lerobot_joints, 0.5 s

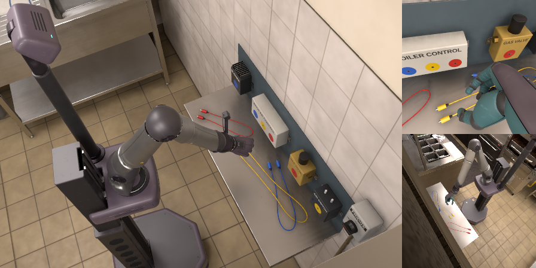R joints 26 34 29 124 6 -12 23, 520 73 191, 9 52 -85, 91 -39 -14, 16, tips 15 24 125, 15 68 126, 6 44 74, -10 40 66, -21 39 60. Torso joints 831. Base. Camera 240 -713 1541, 8 54 -84, 96 -27 -9
{"j1.pos": 26.1, "j2.pos": 33.6, "j3.pos": 29.3, "j4.pos": 123.6, "j5.pos": 6.3, "j6.pos": -11.8, "j7.pos": 22.8, "grip.pos": 17, "thumb_x.pos": 15.2, "thumb_y.pos": 24.5, "thumb_z.pos": 124.5, "index_x.pos": 15.4, "index_y.pos": 68.0, "index_z.pos": 125.7, "middle_x.pos": 5.7, "middle_y.pos": 43.6, "middle_z.pos": 74.4, "ring_x.pos": -9.5, "ring_y.pos": 40.3, "ring_z.pos": 66.4, "little_x.pos": -21.2, "little_y.pos": 39.2, "little_z.pos": 60.0, "t1.pos": 831.1, "forward.pos": 0.0, "left.pos": 0.0, "turn_left.pos": 0.0}

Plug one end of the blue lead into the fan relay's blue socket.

{"j1.pos": 58.4, "j2.pos": 74.8, "j3.pos": 53.2, "j4.pos": 101.2, "j5.pos": -29.1, "j6.pos": 4.4, "j7.pos": 5.7, "grip.pos": 17, "thumb_x.pos": 15.3, "thumb_y.pos": 24.2, "thumb_z.pos": 124.9, "index_x.pos": 15.2, "index_y.pos": 68.5, "index_z.pos": 125.7, "middle_x.pos": 5.6, "middle_y.pos": 43.5, "middle_z.pos": 74.4, "ring_x.pos": -9.8, "ring_y.pos": 40.6, "ring_z.pos": 66.1, "little_x.pos": -20.9, "little_y.pos": 39.2, "little_z.pos": 60.4, "t1.pos": 831.1, "forward.pos": 0.0, "left.pos": -0.1, "turn_left.pos": 0.0}
